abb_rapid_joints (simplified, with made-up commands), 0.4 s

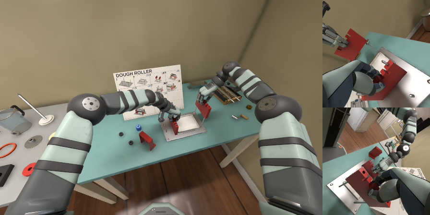R joints 109 23 26 36 -23 -88 -90, 604 -243 1037, 3 -2 -100, -25 97 -3, 8, tips 13 28 105, 20 49 105, 6 49 105, -8 36 47. L joints 106 1 51 67 18 -27 -78, 565 -84 935, 2 1 -100, -23 97 0, 8, tips 13 -28 104, 19 -49 105, 4 -49 105, -8 -36 47. Torso joints 746. Base. Camera 137 -4 1480, 70 -1 -72, -2 -100 0
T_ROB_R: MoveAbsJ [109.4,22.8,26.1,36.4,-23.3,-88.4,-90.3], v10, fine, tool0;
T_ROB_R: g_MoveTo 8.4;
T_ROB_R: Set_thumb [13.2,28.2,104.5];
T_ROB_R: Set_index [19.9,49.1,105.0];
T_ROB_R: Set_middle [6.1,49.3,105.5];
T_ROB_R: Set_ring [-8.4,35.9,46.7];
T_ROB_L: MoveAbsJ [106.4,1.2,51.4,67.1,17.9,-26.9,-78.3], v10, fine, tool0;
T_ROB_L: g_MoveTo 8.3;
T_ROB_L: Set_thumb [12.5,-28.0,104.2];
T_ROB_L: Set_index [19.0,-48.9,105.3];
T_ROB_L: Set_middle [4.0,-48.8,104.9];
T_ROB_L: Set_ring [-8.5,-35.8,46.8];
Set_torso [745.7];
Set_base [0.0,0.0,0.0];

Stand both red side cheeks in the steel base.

T_ROB_R: MoveAbsJ [108.9,22.8,25.7,36.8,-23.7,-87.5,-90.5], v20, fine, tool0;
T_ROB_R: g_MoveTo 0.0;
T_ROB_R: Set_thumb [16.0,51.4,95.2];
T_ROB_R: Set_index [17.8,37.9,100.9];
T_ROB_R: Set_middle [4.2,37.8,99.6];
T_ROB_R: Set_ring [-8.4,35.5,47.0];
T_ROB_L: MoveAbsJ [106.4,1.2,51.4,67.1,17.8,-26.8,-78.3], v10, fine, tool0;
T_ROB_L: g_MoveTo 0.0;
T_ROB_L: Set_thumb [14.5,-50.0,95.2];
T_ROB_L: Set_index [17.2,-36.0,100.1];
T_ROB_L: Set_middle [4.1,-37.1,98.5];
T_ROB_L: Set_ring [-8.4,-35.3,47.1];
Set_base [0.0,0.1,0.0];
